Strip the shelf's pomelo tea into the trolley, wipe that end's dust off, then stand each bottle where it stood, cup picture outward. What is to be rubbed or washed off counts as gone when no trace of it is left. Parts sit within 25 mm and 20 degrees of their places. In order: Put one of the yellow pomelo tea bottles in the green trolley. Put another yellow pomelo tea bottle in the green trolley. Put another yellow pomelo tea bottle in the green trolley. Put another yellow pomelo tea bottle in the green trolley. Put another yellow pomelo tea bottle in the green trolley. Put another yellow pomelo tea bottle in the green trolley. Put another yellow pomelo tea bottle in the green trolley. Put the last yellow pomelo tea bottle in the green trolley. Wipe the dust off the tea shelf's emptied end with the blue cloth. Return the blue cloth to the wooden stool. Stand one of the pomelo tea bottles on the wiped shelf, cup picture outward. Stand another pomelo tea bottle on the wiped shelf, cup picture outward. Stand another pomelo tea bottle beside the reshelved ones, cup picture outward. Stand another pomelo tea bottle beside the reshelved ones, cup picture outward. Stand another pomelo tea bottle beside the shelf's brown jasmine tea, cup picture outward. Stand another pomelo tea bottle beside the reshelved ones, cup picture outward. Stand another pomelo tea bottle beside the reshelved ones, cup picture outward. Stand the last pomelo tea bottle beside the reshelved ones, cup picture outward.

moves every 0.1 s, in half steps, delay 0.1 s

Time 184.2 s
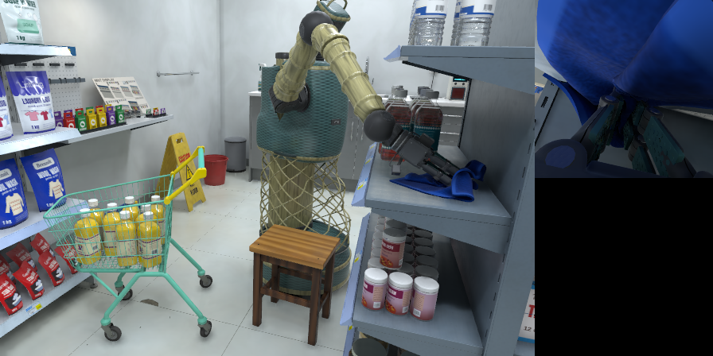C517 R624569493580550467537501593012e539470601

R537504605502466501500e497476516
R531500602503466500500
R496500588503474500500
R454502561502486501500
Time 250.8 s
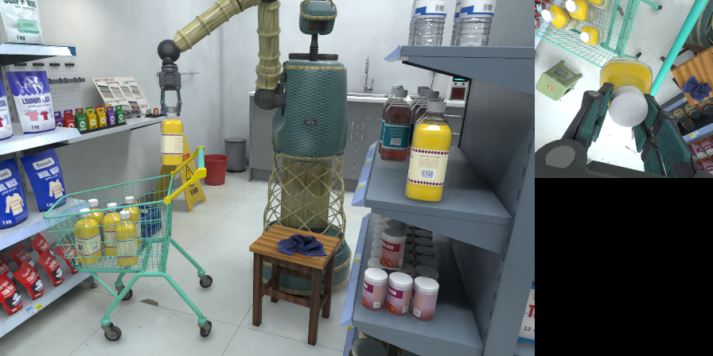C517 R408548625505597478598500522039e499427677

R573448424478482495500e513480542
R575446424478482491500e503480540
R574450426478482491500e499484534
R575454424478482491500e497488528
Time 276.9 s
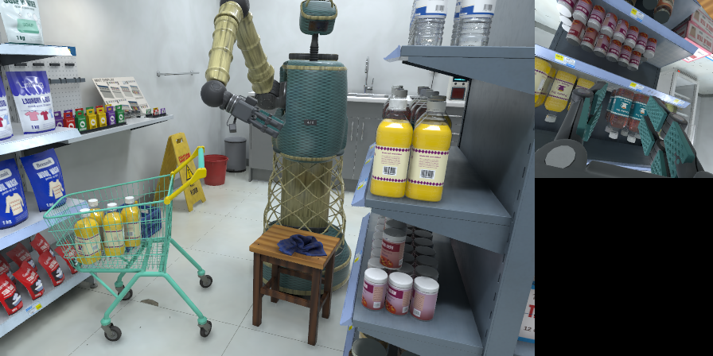C517 R502555566588548495505501600055e465447659

R414546545501488520500e490502502
R427540540501490518500e492502502
R443530532500492514500
R463520521500494510500
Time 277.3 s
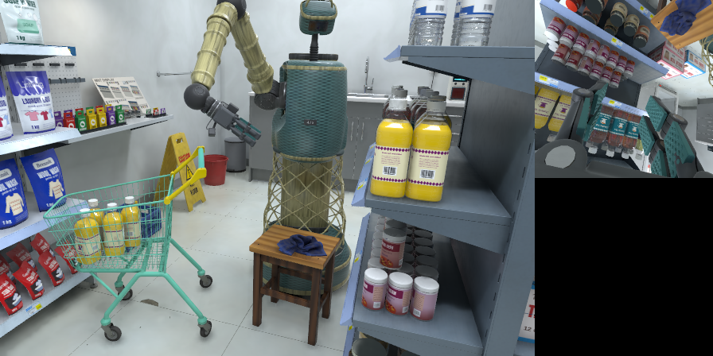C517 R487563575582558501498500600055e462448659

R480512509500496506500
R494506504
hold
hold
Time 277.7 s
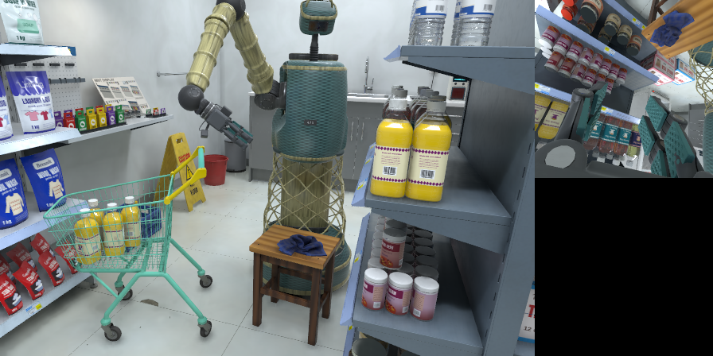C517 R481567578579561504495501600055e462448659

B500500499
B500500490
B500500474
R496498502 B500500458
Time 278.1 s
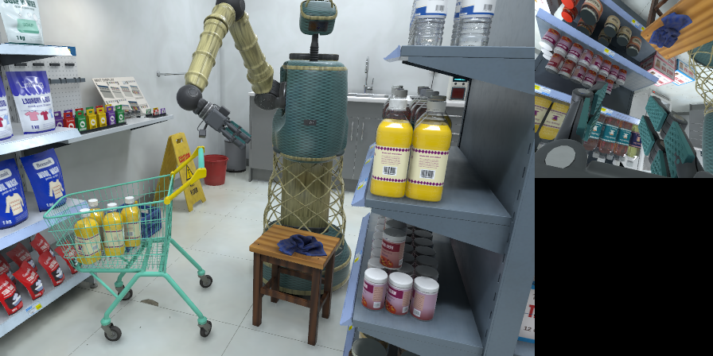C517 R478567579579561502497500600055e461448660

R494498504 B500500446
B500500439
B500500438
B500500443
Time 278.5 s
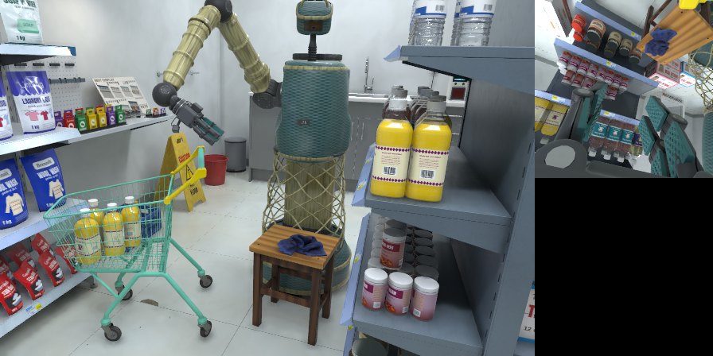C517 R445566598578561487516500599055e444448682

B500500455
B500500471
R503500497 B500500487
R505500495
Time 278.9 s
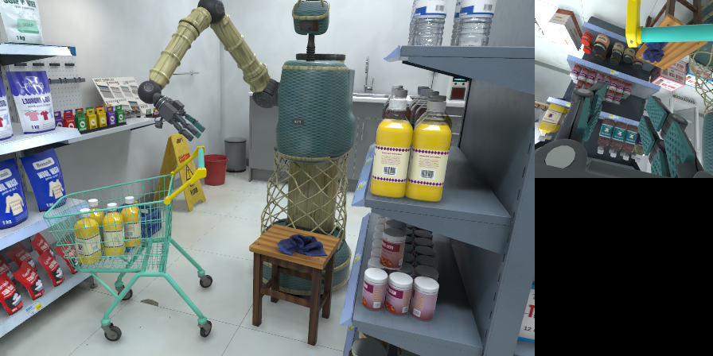C517 R431566610576561479526501597055e437448693

R505500496
hold
hold
hold
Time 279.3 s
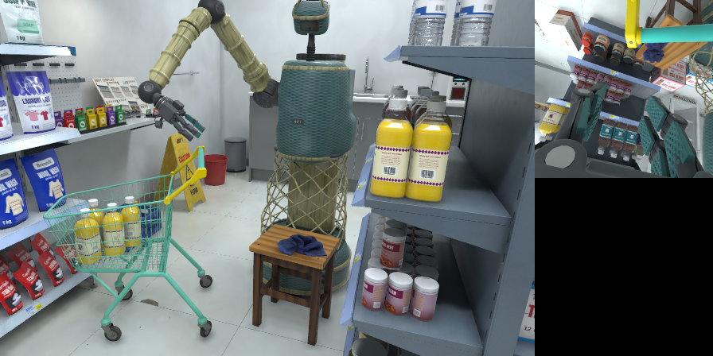C517 R431566609576561479526501597055e438448693

R500500500
R493504504501498502500
R482512511504498505500
R465524522503496512500
R448532531505492517500
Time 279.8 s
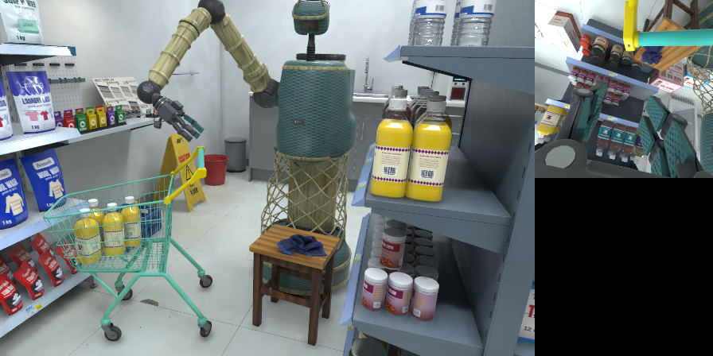C517 R430568610575563481525500597055e438448692

R432542540504490522500e495512491
R424550546505490524500e489514491
R419554552505490526500e497516482
R418552550506488527500e522518459
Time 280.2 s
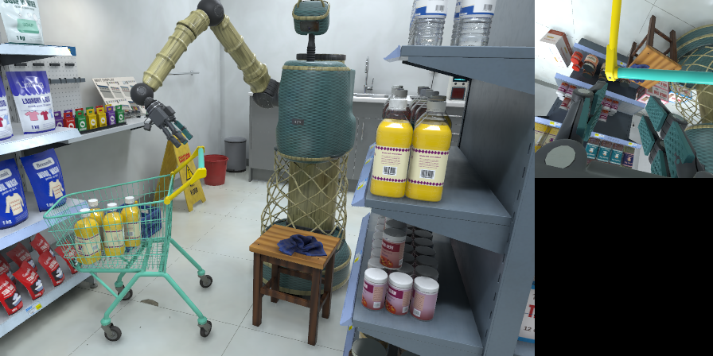C517 R413578620565575488517500598055e437452689

R420552547504488528500e526522453
R418552550504490528500e529528446
R417554552503490526500e517530456
R418554550503488526500e513534459
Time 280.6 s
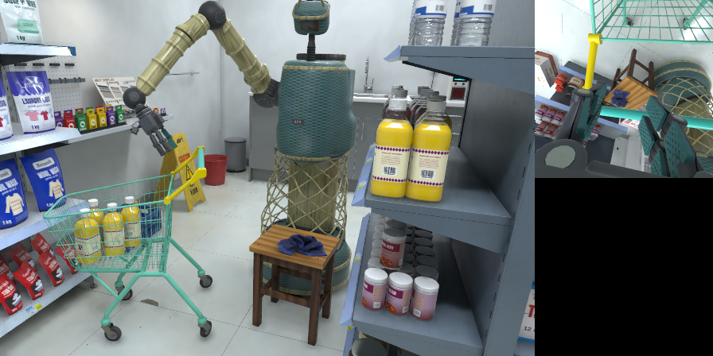C517 R397588630552585494510500599055e441456681

R418554550502488529500e513536457
R420552547502488529500
R420552549502488529500
R419554552499490527500e496538472
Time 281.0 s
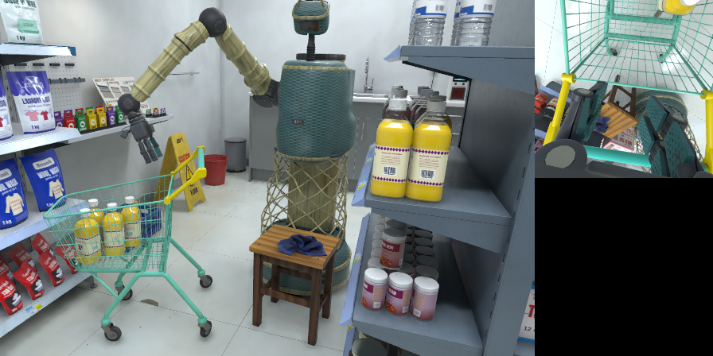C517 R377601642532595500500500600055e440465673

R418554550499490527500
R420554547499490527500
R424558546499490527500
R429568545499490525500
